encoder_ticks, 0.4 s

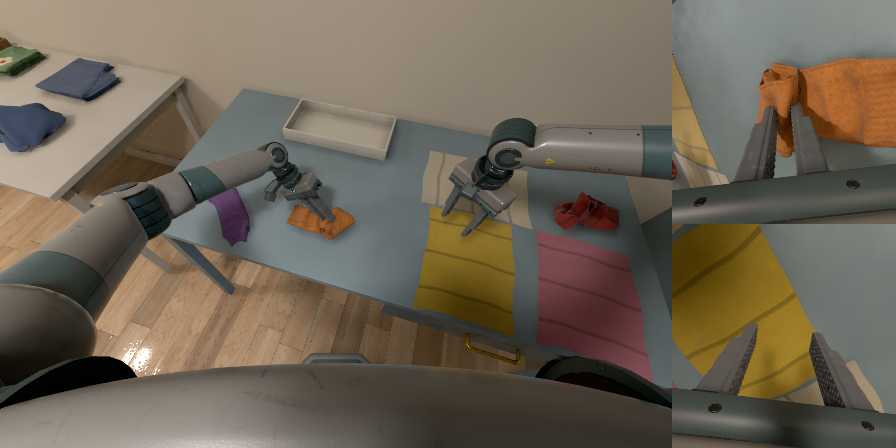R joints 86 57 -108 119 -103 72 -59, 503 -313 988, 1 0 -100, 84 55 1, 60. L joints 55 23 -78 68 101 -65 8, 596 24 859, -25 -57 -78, 31 72 -62, 17. Torso joints 873. Base. Head 0 58. Camera 125 -1 1583, 53 0 -85, 0 -100 0
3021,2701,821,3397,871,2868,1373,60,2676,2315,1157,2824,3196,1306,2135,17,873,0,0,2048,2048,2707

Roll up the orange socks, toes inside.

3021,2701,821,3397,871,2868,1373,60,2729,2307,1084,2895,3067,1307,2295,47,873,0,0,2048,2050,2707
